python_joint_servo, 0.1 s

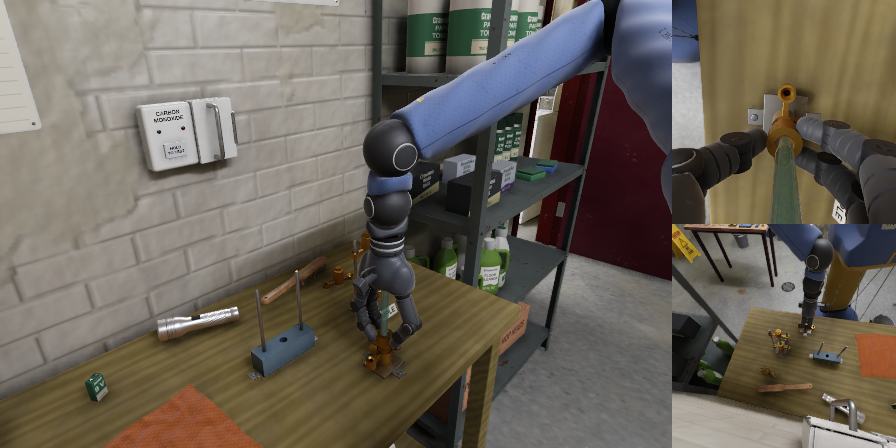R joints -23 114 10 133 -64 6 158, 490 -495 917, 0 0 -100, 96 -28 0, 24, tips 0 -26 176, 15 21 177, -15 19 178. Torso joints 653. Base. Camera 250 100 1415, 46 -80 -39, -87 -49 -3
arm.servo_j([-0.409, 1.995, 0.169, 2.321, -1.116, 0.097, 2.758])
arm.gripper.move(0.024)
arm.move_thumb(0.000, -0.026, 0.176)
arm.move_index(0.015, 0.021, 0.177)
arm.move_middle(-0.015, 0.019, 0.178)
torso.move(0.653)
base.move(0.000, 0.000, 0.000)

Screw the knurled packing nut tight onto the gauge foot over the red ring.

arm.servo_j([-0.413, 1.993, 0.173, 2.322, -1.118, 0.096, 2.863])
arm.gripper.move(0.030)
arm.move_thumb(0.000, -0.030, 0.176)
arm.move_index(0.015, 0.025, 0.177)
arm.move_middle(-0.015, 0.023, 0.178)
